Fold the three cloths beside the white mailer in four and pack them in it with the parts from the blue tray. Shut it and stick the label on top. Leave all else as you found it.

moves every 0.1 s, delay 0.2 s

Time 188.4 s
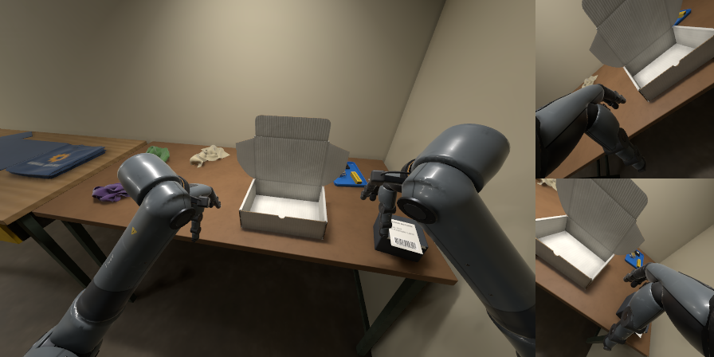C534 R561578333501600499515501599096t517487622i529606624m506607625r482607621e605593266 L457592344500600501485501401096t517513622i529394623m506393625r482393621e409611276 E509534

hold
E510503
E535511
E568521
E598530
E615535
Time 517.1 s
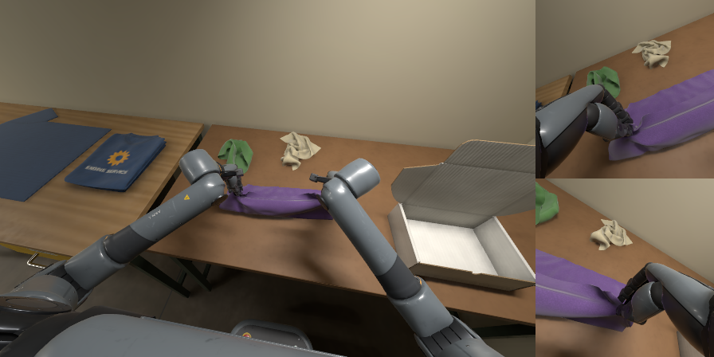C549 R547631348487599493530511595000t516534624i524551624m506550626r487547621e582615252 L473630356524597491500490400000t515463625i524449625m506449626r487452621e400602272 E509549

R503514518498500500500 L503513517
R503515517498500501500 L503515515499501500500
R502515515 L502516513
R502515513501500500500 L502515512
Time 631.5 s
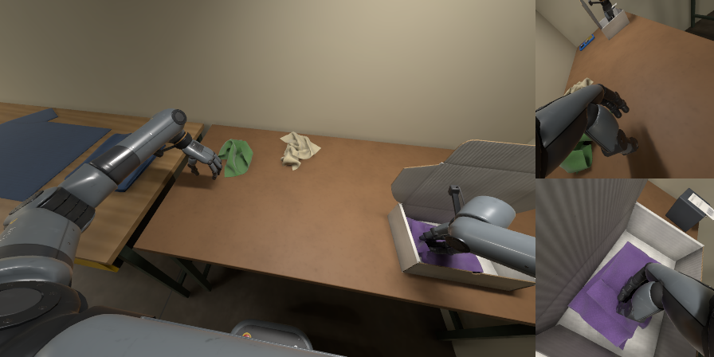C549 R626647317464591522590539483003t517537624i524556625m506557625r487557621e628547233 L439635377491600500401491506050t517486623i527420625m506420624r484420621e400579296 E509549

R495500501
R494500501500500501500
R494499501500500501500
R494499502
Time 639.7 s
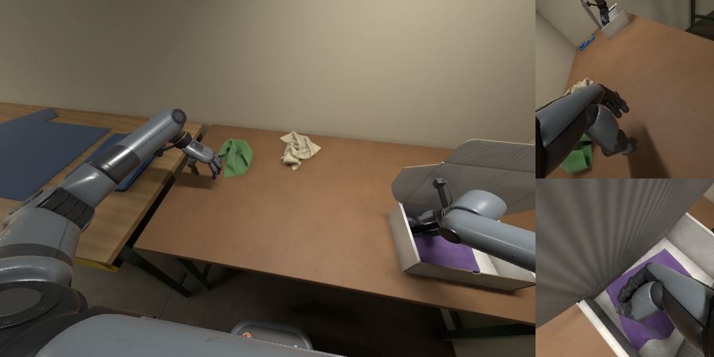C549 R618647328452586517587545517003t517537624i524556625m506556625r487557621e628550236 L439634377491600500401491506050t517486623i527420625m506420624r484420621e400579296 E509549

R503477492500501497500t500486500i501514500m500514500r499512500
R503471489500501496500t500485500i501515500m500515500r499514500
R501468488500499495500
R498469488499496494500
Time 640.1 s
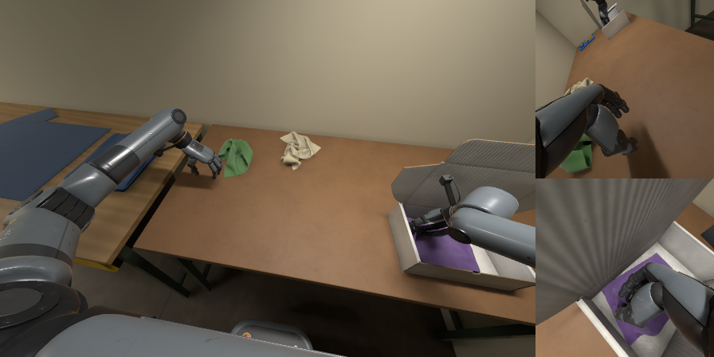C549 R619637324457589517590540516034t517522624i526572625m506573625r485572621e628542232 L439634377491600500401491506050t517486623i527420625m506420624r484420621e400579296 E509549

R495470489499494494500m500501500
R494469489499492494500
R492470488499491493500
R490471488499492493500
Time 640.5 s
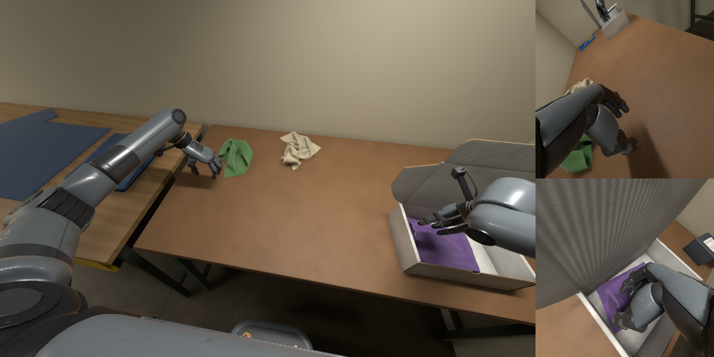C549 R618623319464593513592532525040t517518624i526575625m506575625r485575621e625531226 L439634377491600500401491506050t517486623i527420625m506420624r484420621e400579296 E509549

R491476491499493495500
R493483493499495497500
R496492497
R499498499499499499500
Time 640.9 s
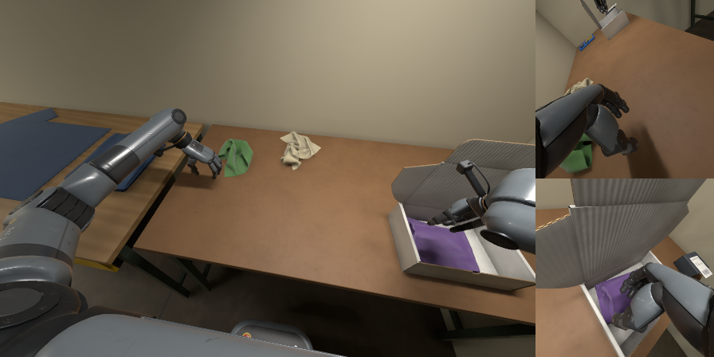C549 R615614315470595509591526532040t517518624i526575625m506575625r485575621e622522222 L439634377491600500401491506050t517486623i527420625m506420624r484420621e400579297 E509549

hold
hold
R500500500500496501500 L500499500500499500500t500497500i500503500m500503500r500503500
R499500499499492501500 L501498501500497499500t500495500i500505500m500505500r500504500
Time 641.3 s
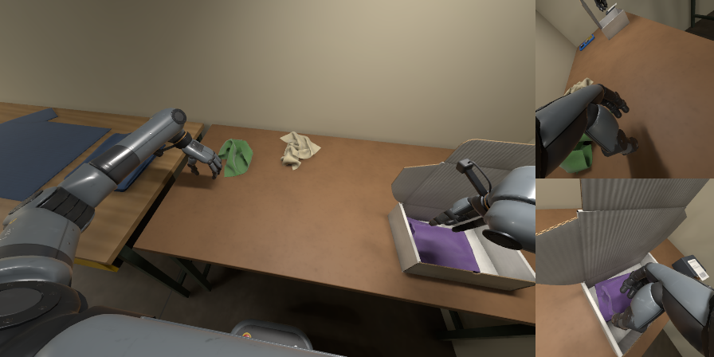C549 R614614315471595508591525533040t517518624i526575625m506575625r485575621e621522221 L439634377491600500401491506050t517486623i527420625m506420624r484420621e400579296 E509549

R499501498499488500500 L502497502500495499500t500497500i500501500m500501500
R498502498499484501500 L502496503500494499500t501492499i500504499m500502499r500502500
R496502499498482501500 L503495503500494499500t500500501i500501500m500501500
R495501500498482501500 L503495503500494499500t500495500i500505500m500502500
